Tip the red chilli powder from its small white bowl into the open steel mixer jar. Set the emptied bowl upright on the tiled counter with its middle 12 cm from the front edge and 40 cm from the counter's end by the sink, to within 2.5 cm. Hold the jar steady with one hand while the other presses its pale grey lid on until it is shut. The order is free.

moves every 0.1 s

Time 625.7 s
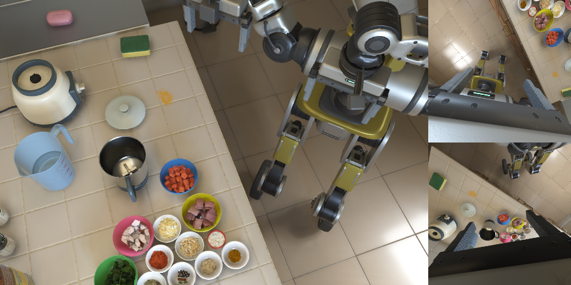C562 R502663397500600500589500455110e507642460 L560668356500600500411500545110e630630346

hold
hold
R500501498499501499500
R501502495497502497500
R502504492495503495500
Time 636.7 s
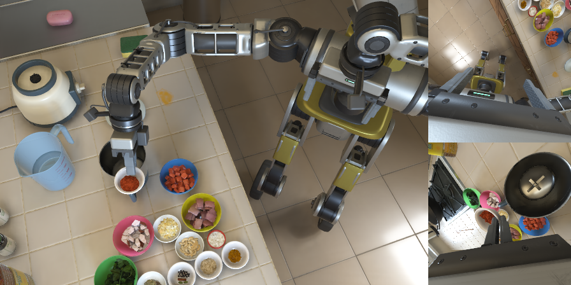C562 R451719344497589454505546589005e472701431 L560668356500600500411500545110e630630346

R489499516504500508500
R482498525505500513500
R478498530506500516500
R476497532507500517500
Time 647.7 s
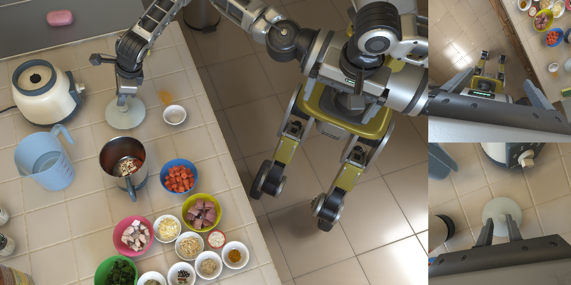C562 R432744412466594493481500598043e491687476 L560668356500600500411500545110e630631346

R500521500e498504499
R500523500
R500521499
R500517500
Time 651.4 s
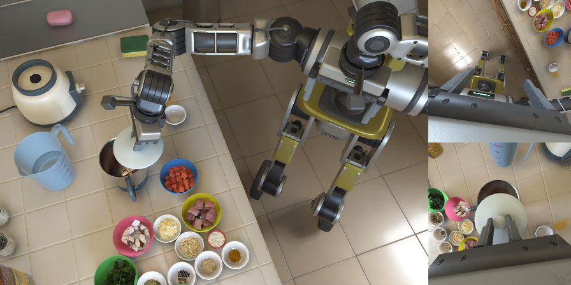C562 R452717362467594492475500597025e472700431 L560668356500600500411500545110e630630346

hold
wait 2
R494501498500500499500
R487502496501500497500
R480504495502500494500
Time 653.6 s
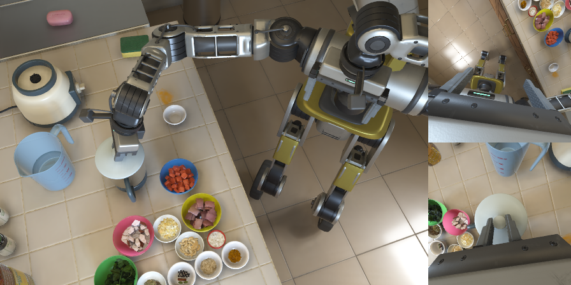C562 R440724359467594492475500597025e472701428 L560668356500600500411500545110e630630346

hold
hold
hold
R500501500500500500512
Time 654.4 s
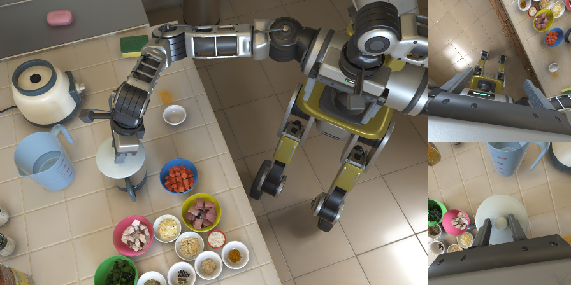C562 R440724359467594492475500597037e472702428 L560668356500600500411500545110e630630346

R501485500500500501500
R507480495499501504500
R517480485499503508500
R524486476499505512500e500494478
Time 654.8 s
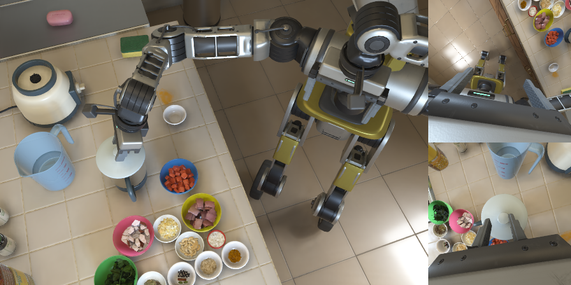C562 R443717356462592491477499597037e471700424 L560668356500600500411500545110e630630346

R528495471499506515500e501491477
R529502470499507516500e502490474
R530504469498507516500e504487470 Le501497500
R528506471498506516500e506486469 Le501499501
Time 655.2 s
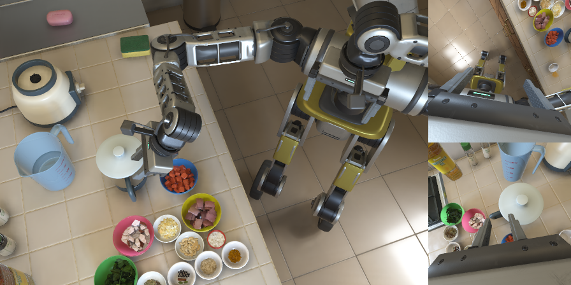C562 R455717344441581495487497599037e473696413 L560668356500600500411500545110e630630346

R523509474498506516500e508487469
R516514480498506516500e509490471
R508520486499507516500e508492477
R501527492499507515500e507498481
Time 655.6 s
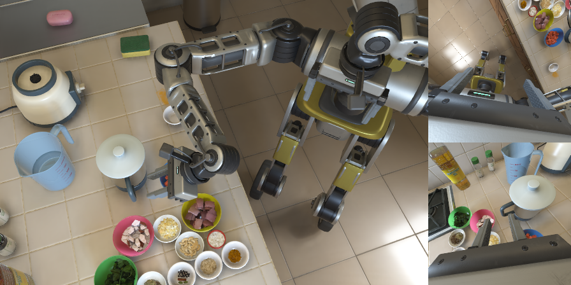C562 R462723335423564500497497600037e476691401 L560668356500600500411500545110e630630346

R494533497498506515500e506506484
R490534500498505514500
R490530501499505512500
R493521501500504509500
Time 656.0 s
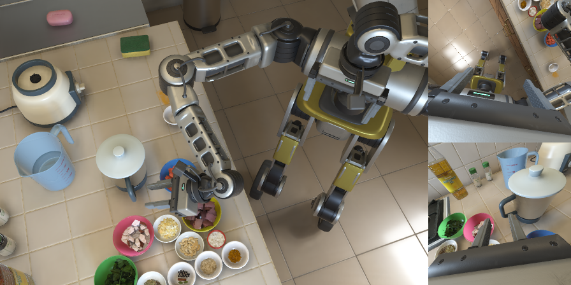C562 R459736334412547506506499600037e478696395 L560668356500600500411500545110e630630346

R496512501500502506500
R499505501
R500502500
R500501500
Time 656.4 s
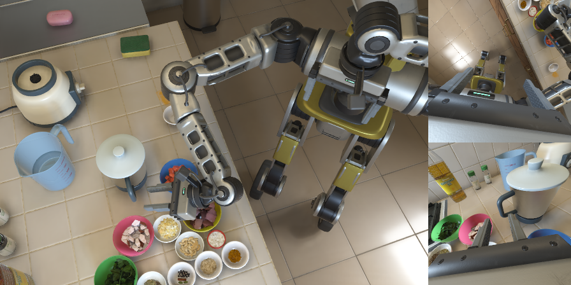C562 R458739334410542507508500600037e479698394 L560668356500600500411500545110e630630346

hold
hold
R494502502500499500500
R488505503500497500500
R482507504500496500500
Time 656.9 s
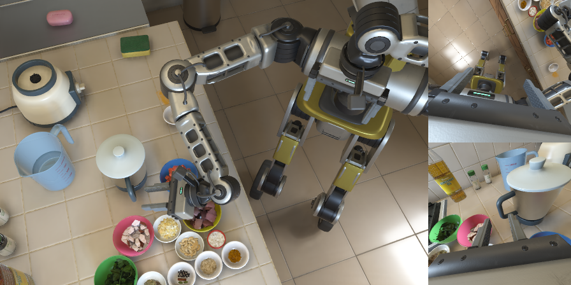C562 R456740335409542506506500600037e478698396 L560668356500600500411500545110e630630346

R479507504500496500500
R480505502
R482504501500499500500
R486502500
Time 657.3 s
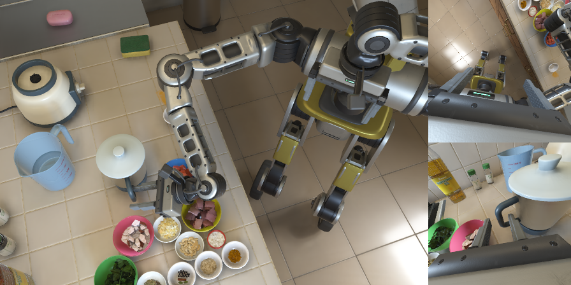C562 R447743336409542502502500600037e476698400 L560668356500600500411500545110e630630346

R490501500
hold
R499500500
hold
hold
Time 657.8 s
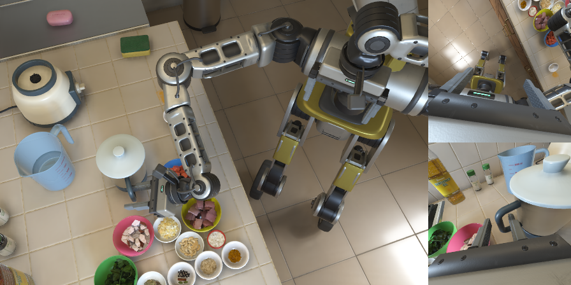C562 R445743336409542502502500600037e476699401 L560668356500600500411500545110e630630346

R500500500500500500463 L500500500500500500460
L500500500500500500460
L500500500500500500460
L500500500500500500481
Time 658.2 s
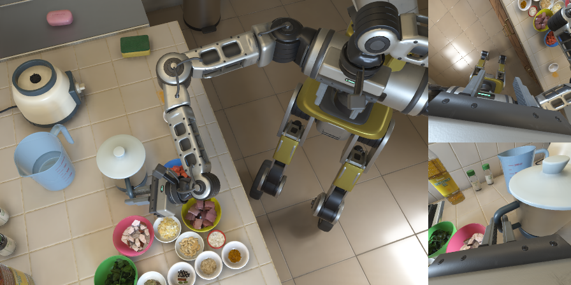C562 R445743336409542502502499600012e476699401 L560668356500600500411500545062e630630346

hold
hold
hold
Re499512505
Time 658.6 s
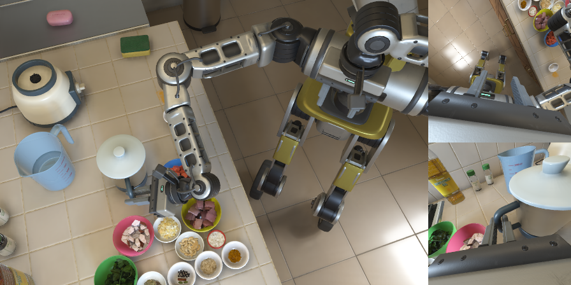C562 R445743336409542502502499600012e476699401 L560668356500600500411500545052e630630346

Re499521507
Re500522506
Re501521505
Re501519506
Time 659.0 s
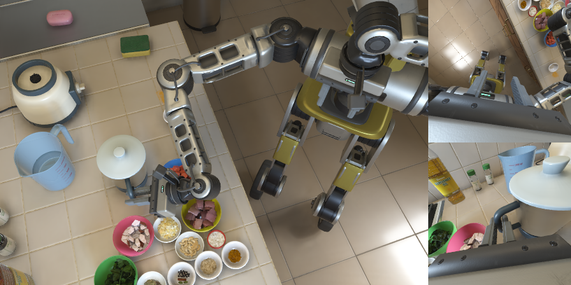C562 R445743336409542502502499600012e476707403 L560668356500600500411500545052e630630346

Re502520505
Re503521505
Re504521505
R500496500e503515504
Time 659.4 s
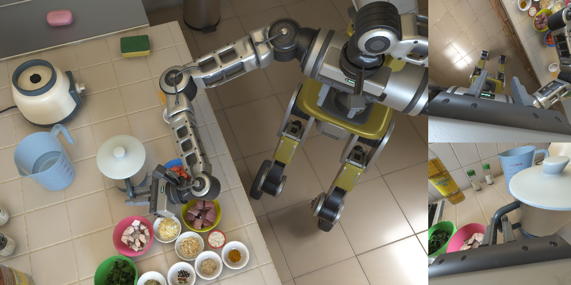C562 R445743336409542502502499600012e477716405 L560668356500600500411500545052e630630346

R500486500e500503503
R500473500499500500500e498493500
R500460500
R502459502501497501500
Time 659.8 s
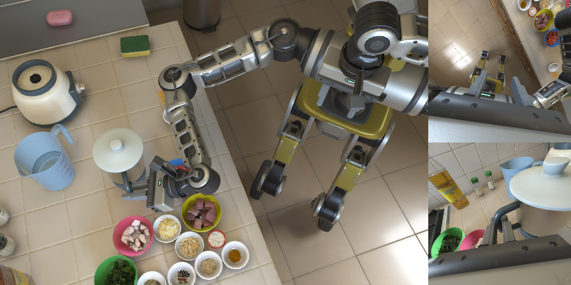C562 R445731336410543501502501600012e477715405 L560668356500600500411500545052e630630346

R506468507502491501500
R509481512501486501500
R511492514501483501500
R512498514501481501500
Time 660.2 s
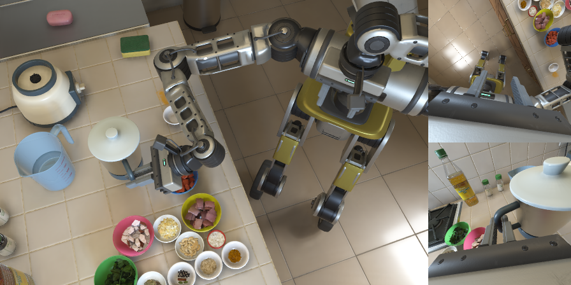C562 R449724341411543481480501598012e473710416 L560668356500600500411500545052e630630346

R513499515502481501500
R514499516502482501500
R514499515501482501500
R514499515501481501500 L499501500501499500500
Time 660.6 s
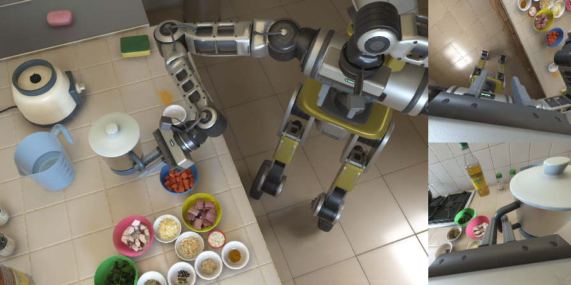C562 R454725347420542457453501588012e472706435 L560668356500600500411500545052e630630346

R513498516501481501500 L495503501503496501500
R514499516501482501500 L491506502505494501500
R515499516501482501500 L488508503507491502500
R515499516501481501500 L485509504508489502500
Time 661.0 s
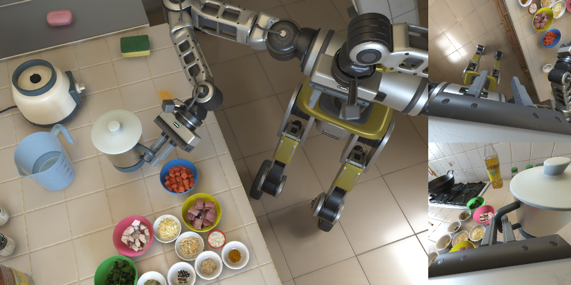C562 R461725354435543437431501572012e477697456 L556670357498600508407495535052e628631345

R515498516501481502500 L484509504509489502500
R516499517501481502500 L484509504509489502500
R516499516501481501500 L485509503509489502500
R516498517500482501500 L485509503509489502500
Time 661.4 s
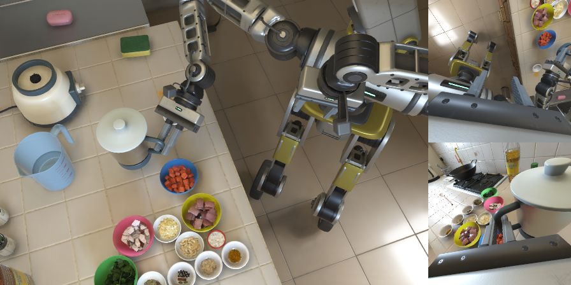C562 R467725360456543421413501549012e488685472 L549674358493598521402489519052e624634342

R516499517500482502500 L484509503509489502500
R516499517500481502500 L483509503509489502500
R516499518500481501500 L484509503509489503500
R516498518500481501500 L484509503508489503500e497504496
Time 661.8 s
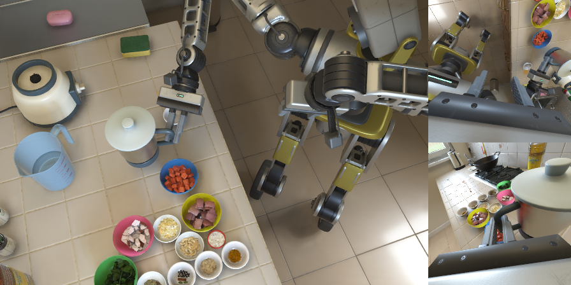C562 R474725368479543412403501523012e500674480 L542678360485594532401484500052e621636338

R517498518500481502500 L484508503508489502500e496503497
R517498518500481502500 L484508504509489502500e495505496
R516499519500481501500 L483509503509489502500e496506494
R516499519500481501500e508484496 L484509503509489502500
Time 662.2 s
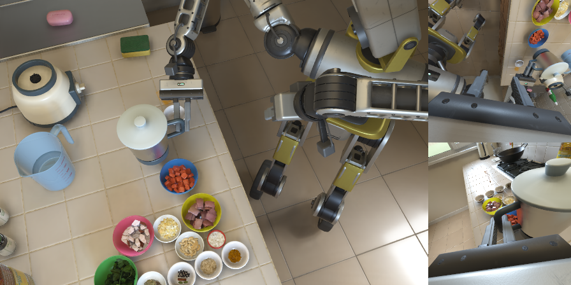C562 R481725376505543410400501495012e506664480 L535682361477589540403483482052e619639337

R516499519500481501500e505488496 L484508503509489502500
R517499519499481501500e503493497 L484508502509489503500
R517498520499482501500 L483508502509489503500
R516498520499482501500 L483508502509489502500
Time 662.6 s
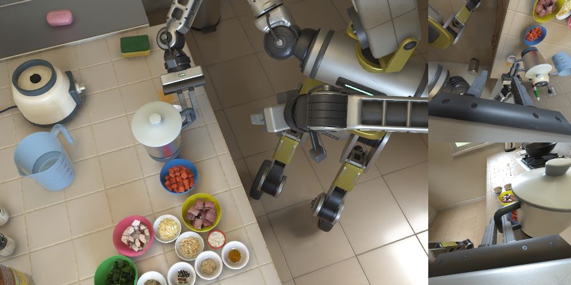C562 R488724384530543415405501468012e508659478 L527685362467582547408484464052e618641334

R516499521499481501500 L484508503508489502500
R516500521499481501500 L483509503508489502500
R516499521499481501500 L483509503509489502500
R515499521499481501500 L483511504509489502500
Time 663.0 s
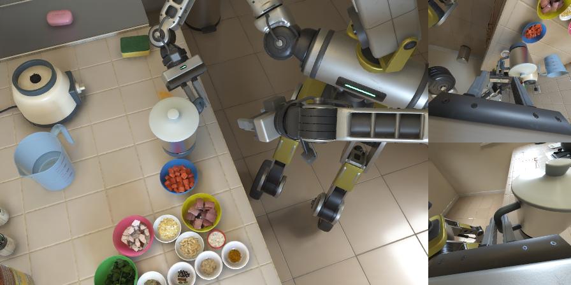C562 R495725393553543427418501442012e506659477 L520689363457574551416487448052e616644332

R515499521499481500500 L482513506509489502500
R515501521499482500500 L482515508509489502500
R514505520499482501500 L481517510509489503500e492505499
R511514516498486501500 L481519511509489503500e490506500
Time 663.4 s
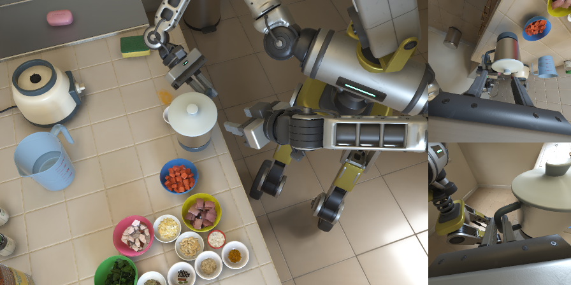C562 R501726402570543444437501422012e504661476 L512696367446566553426493434052e613647330

R506527508498493500500 L480521513508489502500e488509499
R502535502499498500500 L481520513508489502500e487511499
R500533500 L484517511507491502500
R500524500 L489513508505494501500
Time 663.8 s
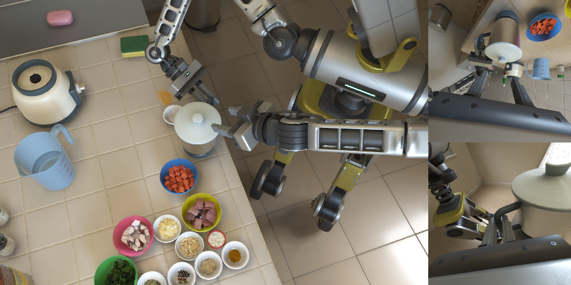C562 R502740403572543446440502420012e497667474 L504704372437559551436499423052e607651330

R500515500 L494507505503496501500
R500508500 L497503503
hold
hold
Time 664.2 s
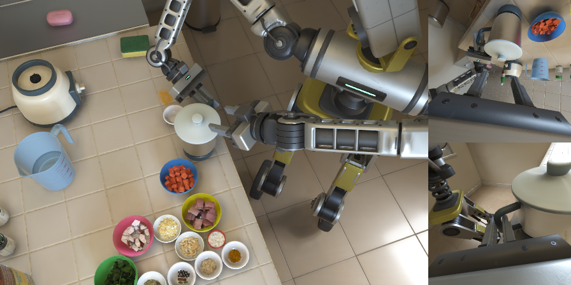C562 R502743403572542445440499420012e495669473 L503706373436557551438500422052e606653330

hold
hold
hold
L494505503501500500500
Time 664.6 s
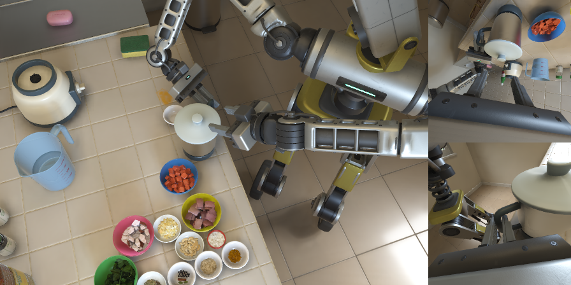C562 R502743403572542445440499420012e495669473 L503706373436557551438500422052e606653330

L488511508
L482517513501500501500
L478519516
L476521517501500502500
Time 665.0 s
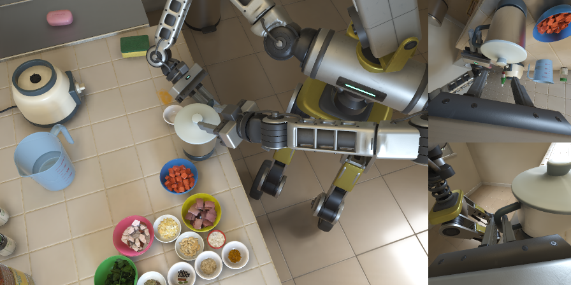C562 R502743403572542445440499420012e495669473 L495713379435556552438500422052e598658332

L477521516
L483521512
L489519508
L494515503
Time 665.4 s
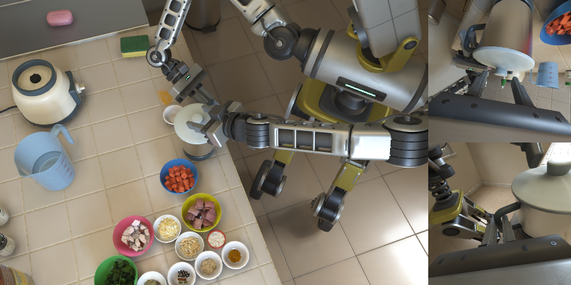C562 R502743403572542445440499420012e495669473 L489721384435555552438500422052e590666336

L497510501
L500505500
L500502500
hold
hold
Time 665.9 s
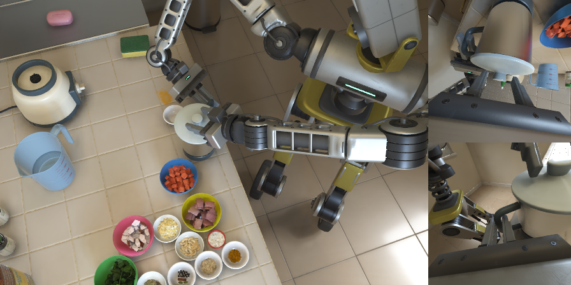C562 R502743403572542445440499420012e495669473 L488723384435555552438500422052e589668336

L500500500501500500460
L500500500501500500460
L500500500500500500465
hold
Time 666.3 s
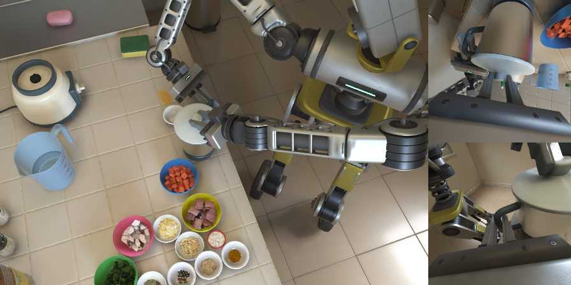C562 R502743403572542445440499420012e495669473 L488723384435555552438500422025e589669335

L500501500
L500505499
L500510499
L500516499
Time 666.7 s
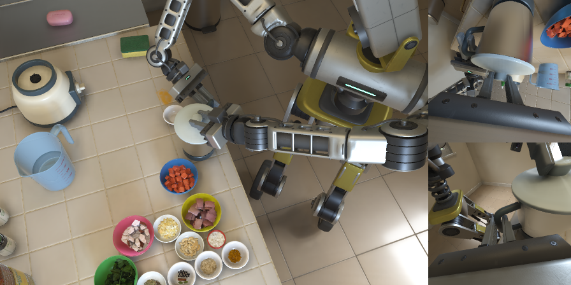C562 R502743403572542445440499420012e495670473 L488723384434554553438500422026e589669335

L500520499
L500522499
L500524499
L500523499
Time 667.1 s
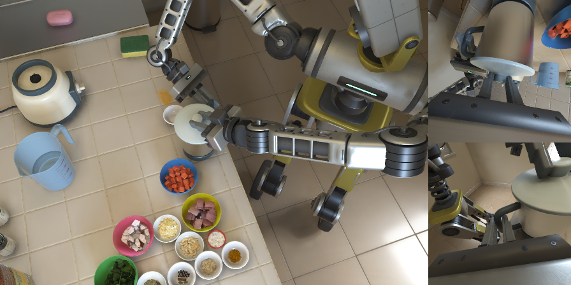C562 R502743403572542445440499420012e495670473 L488725384432551553438500422026e589672333

R498500499501500500500 L498501499500500500500
hold
hold
hold
